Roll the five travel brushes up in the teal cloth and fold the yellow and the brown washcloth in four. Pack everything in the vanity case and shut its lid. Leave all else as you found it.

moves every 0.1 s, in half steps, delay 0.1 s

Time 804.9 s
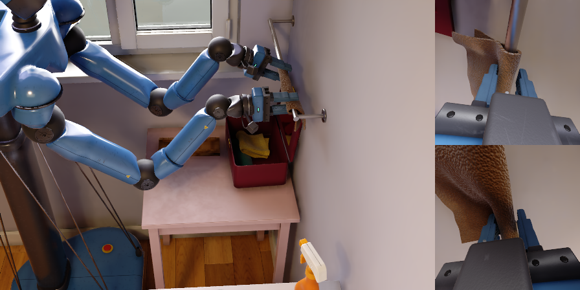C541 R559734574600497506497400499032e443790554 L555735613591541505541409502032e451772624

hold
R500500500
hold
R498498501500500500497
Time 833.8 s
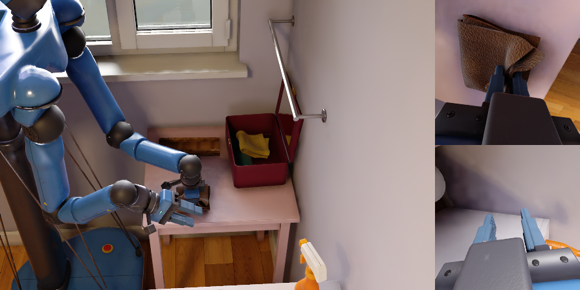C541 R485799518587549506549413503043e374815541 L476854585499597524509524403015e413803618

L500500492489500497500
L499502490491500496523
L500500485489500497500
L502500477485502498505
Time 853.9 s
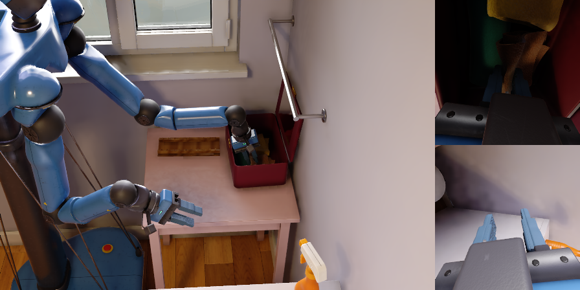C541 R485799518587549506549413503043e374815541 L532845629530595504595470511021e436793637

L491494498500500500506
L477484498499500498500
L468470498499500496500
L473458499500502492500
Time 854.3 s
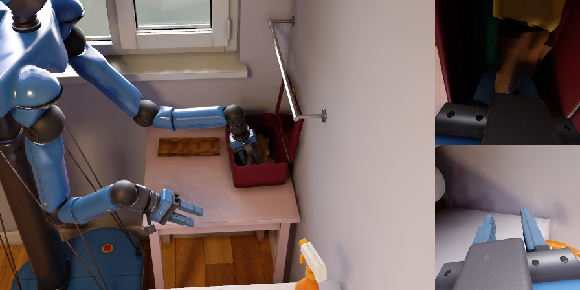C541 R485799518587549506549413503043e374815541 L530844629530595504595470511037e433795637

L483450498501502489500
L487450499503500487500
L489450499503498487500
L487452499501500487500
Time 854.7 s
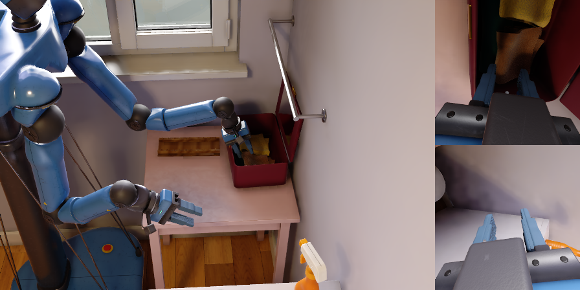C541 R485799518587549506549413503043e374815541 L525833629538593504592462510037e427800638

L487450499500500485503
L487450499502500485500
L489450497503500487500
L489454497503500487500
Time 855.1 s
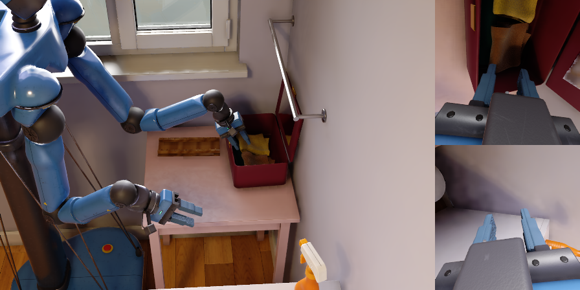C541 R485799518587549506549413503043e374815541 L522822629548588505587452510037e422803637

L491458498501500487500
L494470500502500491500
L496482501501500496500
hold
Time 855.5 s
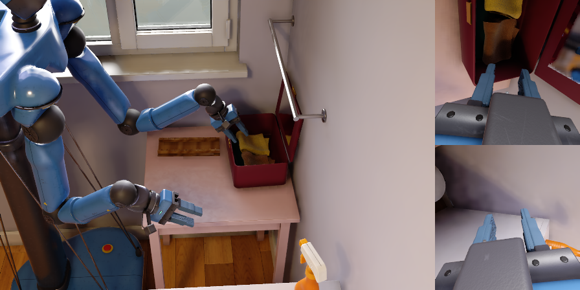C541 R485799518587549506549413503043e374815541 L520814628555583506583445509040e420804637

hold
hold
hold
L505492503501500498500
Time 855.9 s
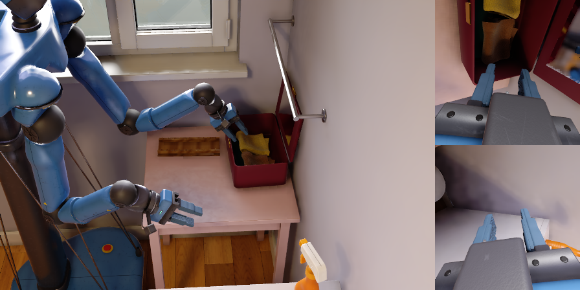C541 R485799518587549506549413503043e374815541 L520813628556583506582444509040e420804637

L512482507501500496500
L522468513500500492500
L532456518501500487500
L537450523502500485500
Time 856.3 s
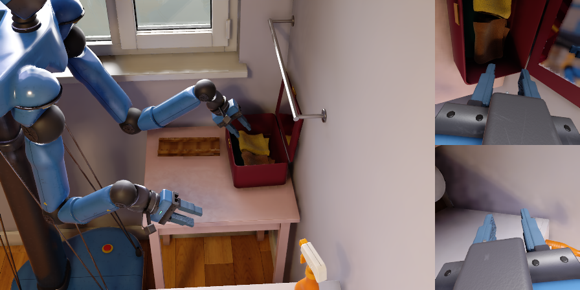C541 R485799518587549506549413503043e374815541 L524808630559580506580440509040e422803637

L540450525502500485500
L542452524502500483500
L542456526502500483500
L544458526502500485500
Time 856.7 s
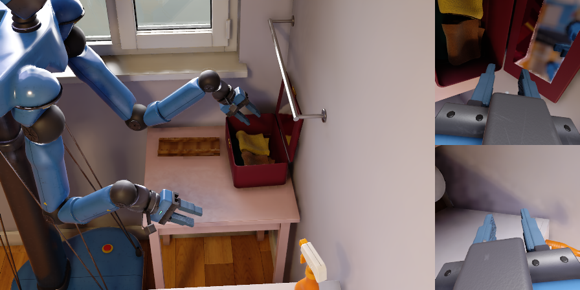C541 R485799518587549506549413503043e374815541 L533797636569572507572431508040e427800639

L545460527502500485497
L547460529502500485497
L546462531501498487500
L548462533501498487500
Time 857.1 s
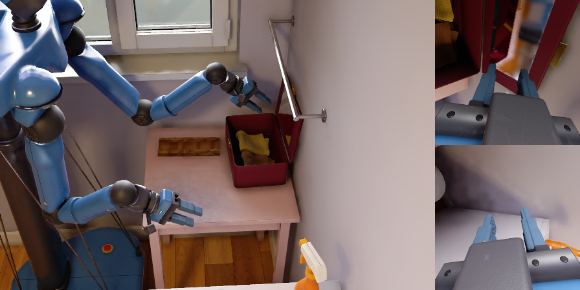C541 R485799518587549506549413503043e374815541 L543788642576564508564423507037e432796641

L550466532503500487500
L551474530501500489500
L554480523501500489500
L555486519502500491500
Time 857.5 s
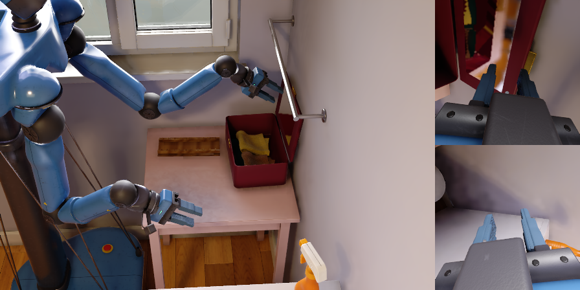C541 R485799518587549506549413503043e374815541 L555782648581558509557418507037e438791644

L553492513500500494500
L541496508501500496500
L526498503
L511498501499500498500
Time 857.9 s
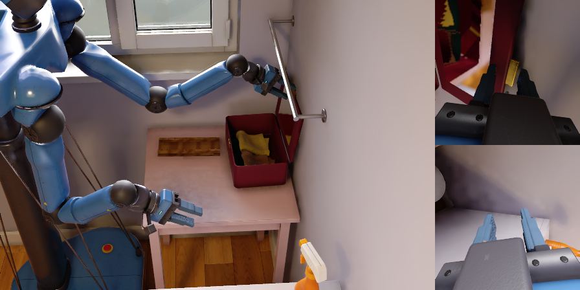C541 R485799518587549506549413503043e374815541 L565780651583554510554416506037e444785645

hold
hold
hold
L500504500
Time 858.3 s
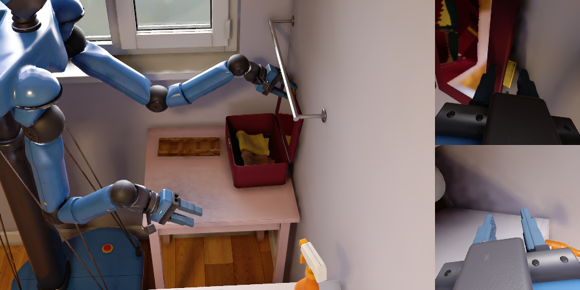C541 R485799518587549506549413503043e374815541 L566780651584554510553416506037e445784645

L500508500
L499512498
L498512499
L491508498
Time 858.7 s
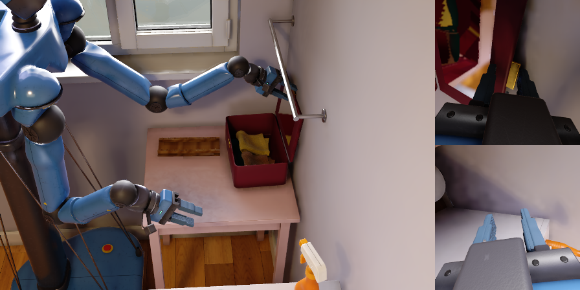C541 R485799518587549506549413503043e374815541 L566782651584554510553416506037e445785645

L483508498500502500500
L481508497
L481508497501500502497
L481510497
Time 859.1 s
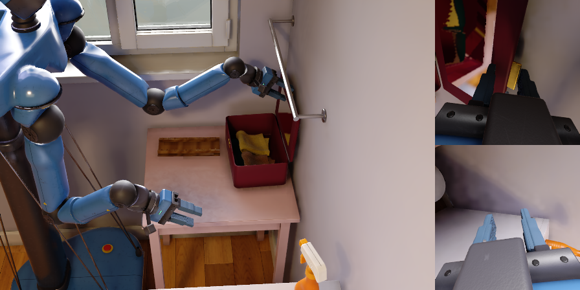C541 R485799518587549506549413503043e374815541 L562782651585552509552415506038e442787645

L481510497
L481510497
L483510498501500502496
L483508498
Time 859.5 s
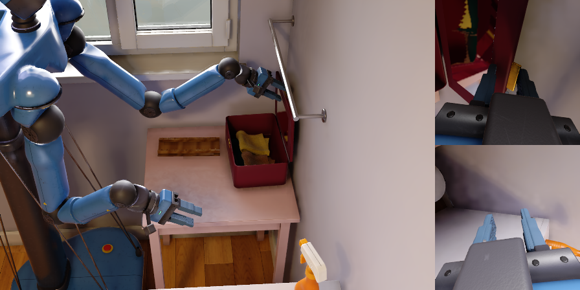C541 R485799518587549506549413503043e374815541 L558782650585552509552415506033e439790645

L481508497
L481506497
L481504497
L481504499
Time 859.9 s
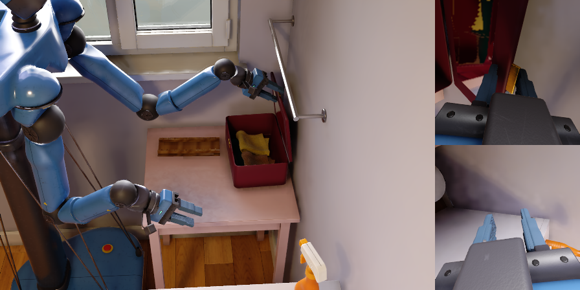C541 R485799518587549506549413503043e374815541 L554783649585552510552415506032e436793645

L483502498500500500497
L483502498
L481504499500500500496
L481506499
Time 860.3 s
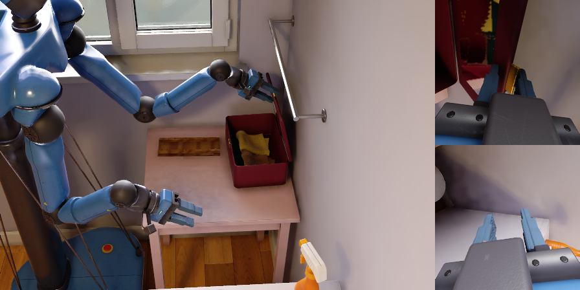C541 R485799518587549506549413503043e374815541 L550784649585552509552415506028e433795644

L483506498499500498500
L483506498
L485506498
L489506499
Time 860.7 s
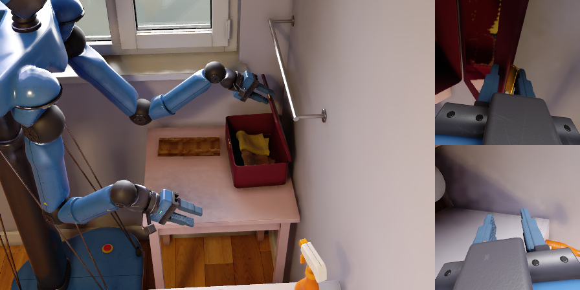C541 R485799518587549506549413503043e374815541 L546785649585552509551414506028e430798644

L493504498
L496502499
hold
hold
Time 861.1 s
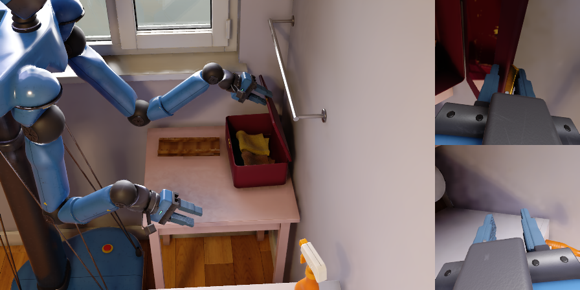C541 R485799518587549506549413503043e374815541 L545786648585552509551414506028e428799644

L494502500
L485506500501500498497
L475512498501500496500
L466516497500500494500
L462520496500500494500
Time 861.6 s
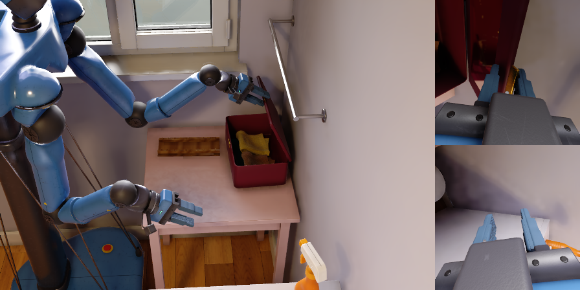C541 R485799518587549506549413503043e374815541 L542788648586550510550414505028e425802644

L462522496500500494500
L462526496500500494500
L464530495502500493496
L466530497502500493500
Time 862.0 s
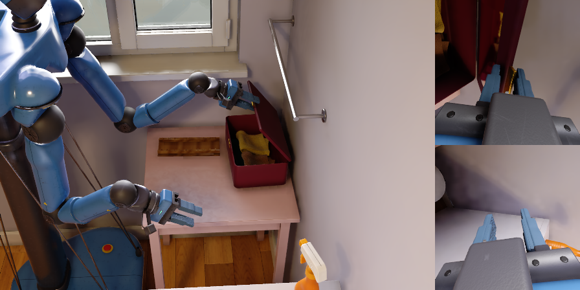C541 R485799518587549506549413503043e374815541 L533793647588546510546411505025e414808644

L468530496500500494500
L468532496500500494500
L470534496500500492497
L472536497500500492500
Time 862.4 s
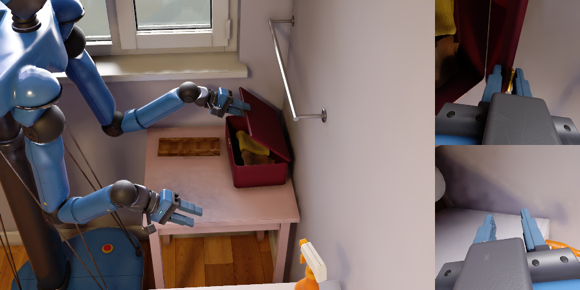C541 R485799518587549506549413503043e374815541 L526800647590541510541409504021e402812644

L474536497502500491500
L475538498501500489500
L477540498501500489500
L479538497501500489500
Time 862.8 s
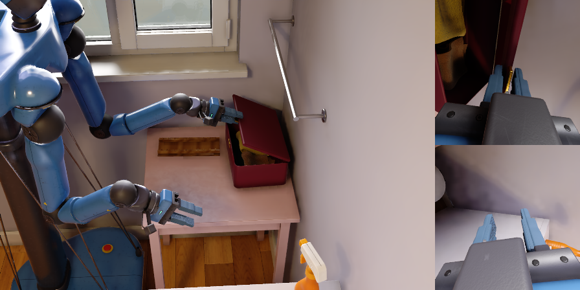C541 R485799518587549506549413503043e374815541 L520808646593535510535406504018e390815644

L482536496502500491497
L487526499500500494500
L494516500501500496500
L496508499
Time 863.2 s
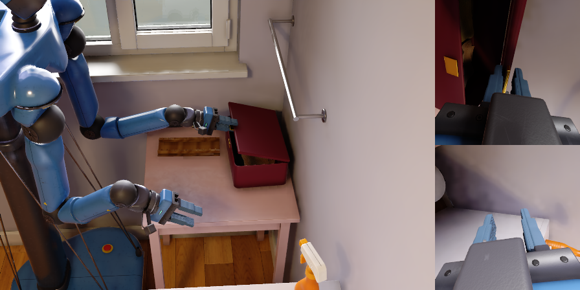C541 R485799518587549506549413503043e374815541 L516815645595528510528404503017e382816645

hold
L500498500
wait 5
L501498502
hold
hold
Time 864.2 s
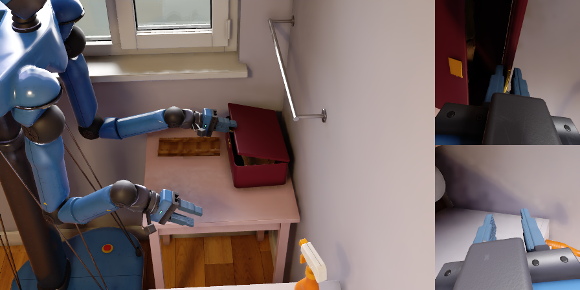C541 R485799518587549506549413503043e374815541 L516816646595528511528404502016e381816645

hold
L498500499
L496500499499500498500
L491502498
L485504498499498498500
L483506498
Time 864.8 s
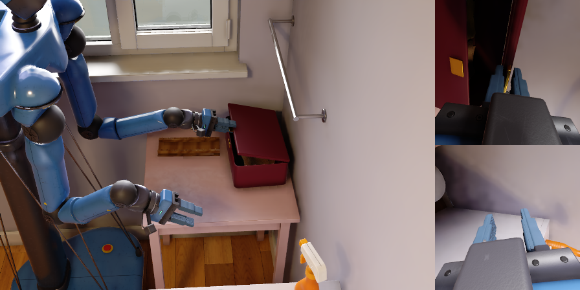C541 R485799518587549506549413503043e374815541 L515817645596527511527404503015e380816645

L485508498499500498500
L487508497499500496500
L487510499
L490512501501500498500
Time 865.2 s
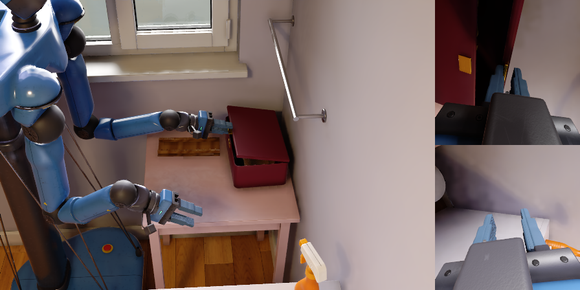C541 R485799518587549506549413503043e374815541 L511818645596525511525403503015e376816645

L494514500501500496500
L496514499
L496516499499500498500
L496516499501500496500
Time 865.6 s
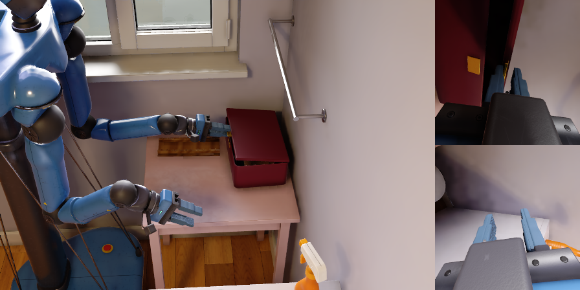C541 R485799518587549506549413503043e374815541 L510821645597523511523403503015e374816645

L496516499
L498516501499500496500
L498516501499500496500
L498514501501500496500
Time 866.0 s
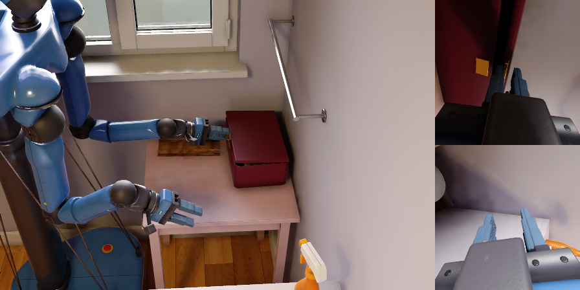C541 R485799518587549506549413503043e374815541 L509825645597520511520402503015e373816645

L498516501
L498516501501500498500
L498514499
L499512498499500498500
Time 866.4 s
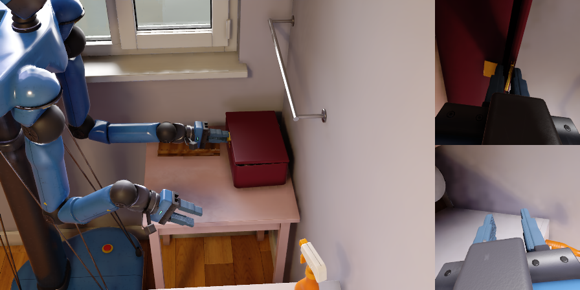C541 R485799518587549506549413503043e374815541 L509828645598518511518402502016e372816645

L500510500
L500510500
hold
hold
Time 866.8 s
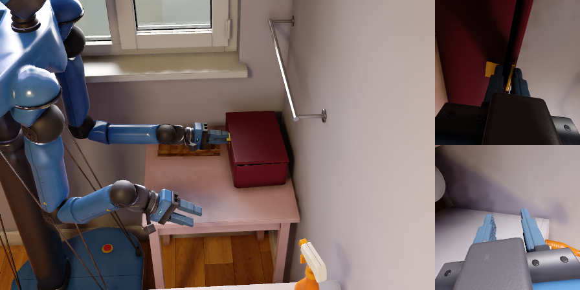C541 R485799518587549506549413503043e374815541 L509829645598516511515401502017e372816645

L492510500500500506500
L483508498498500509500
L472504497497500513500
L468498496498500517494
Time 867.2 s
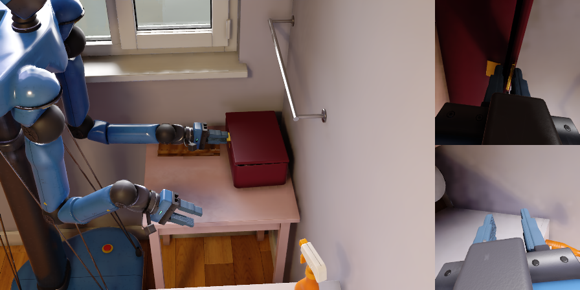C541 R485799518587549506549413503043e374815541 L508829645598518511517402502017e371816645

L479488497498500523500
L496472499497500528493
L502470499496500530500
L503472497496500530500
